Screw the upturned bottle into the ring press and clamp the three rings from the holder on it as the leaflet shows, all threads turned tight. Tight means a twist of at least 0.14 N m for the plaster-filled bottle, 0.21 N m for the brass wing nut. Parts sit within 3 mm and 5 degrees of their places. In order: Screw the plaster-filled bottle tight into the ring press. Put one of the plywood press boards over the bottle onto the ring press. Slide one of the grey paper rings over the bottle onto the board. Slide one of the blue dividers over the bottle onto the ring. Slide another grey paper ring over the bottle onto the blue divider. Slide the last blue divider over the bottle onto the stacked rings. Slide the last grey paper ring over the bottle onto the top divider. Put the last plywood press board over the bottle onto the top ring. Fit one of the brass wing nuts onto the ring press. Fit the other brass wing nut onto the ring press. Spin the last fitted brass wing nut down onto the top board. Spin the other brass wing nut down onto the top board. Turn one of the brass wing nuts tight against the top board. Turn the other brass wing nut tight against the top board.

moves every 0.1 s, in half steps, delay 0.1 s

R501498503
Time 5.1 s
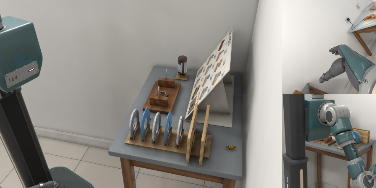C535 R436644343596513523523498403096t515488623i521606624m504606625r487607622l472604602e320671399

hold
Ri501500500r500489501l500498501
Ri502500500m501500500r500458494l502476507
R498498504m502500500r502436467l506446496
Rm502500500r503447447l507438468
Ri501500500r502475452l504460454
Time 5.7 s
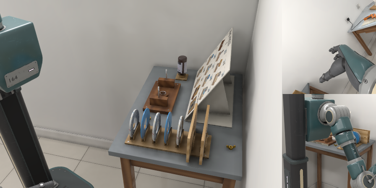C535 R437644343596513523523499403096t515488623i523605624m505606625r488565615l474579609e321671399

hold
Rl501500485
Rr500500498l501500497
R503498504l501500498
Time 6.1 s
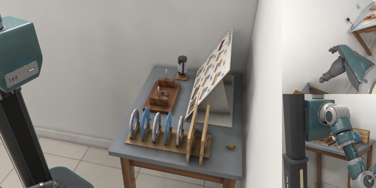C535 R436644343596513523523499403096t515488623i524605624m506606625r490540567l478539564e320671399

R510494512496498500500
R522488523490494502500l500500498
R538478535480488503500l500500498
R551470549473484504500
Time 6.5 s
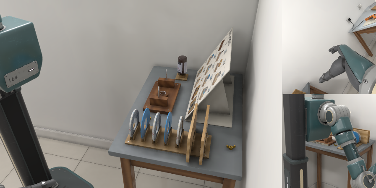C535 R438643345596514524525496403096t515488623i524605624m506606625r490540567l479539562e322672398

R560466563466480505500
R566462577461478507500e532480456
R569458588453476507500e537472447
R570456599445474505500e540466444
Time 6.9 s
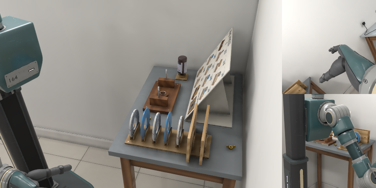C535 R450637357592524532537477410096t515488623i524605624m506606625r490540567l478539560e328669391

R565458608439472504500e542460441
R559464612435472504500e542454441
R549472613430472504500e540448440
R539480611426472504500e538440441
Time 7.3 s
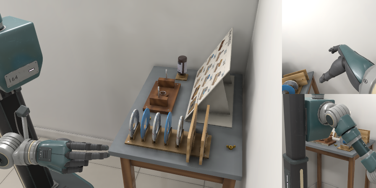C535 R463630377584542535554447434096t515488623i524605624m506606625r490540567l478539560e336662380

R529488605424472503500e535434442
R518496595423474501500e531430444
R509506583424476499500e524430449
R502514571426478500500e520428454
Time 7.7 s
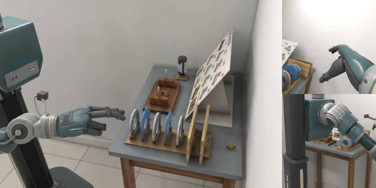C535 R470629396577560523564426479096t515488623i524605624m506606625r490540567l478539560e344650369

R496518556430478500500e514428460
R491522543435480500500e509430464
R488524532440484498500e504434471
R485522524445486498500e501440476
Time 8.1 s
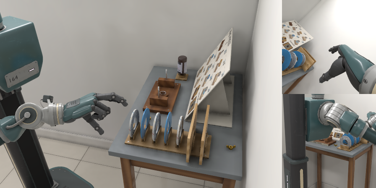C535 R470632407575566503564427526096t515488623i524605624m506606625r490540567l478539560e348637361

R485520517451488499500e499444479
R486518511460488499500e498454486
R488516505466490500500e497464489
R490512502475494501500e496470491
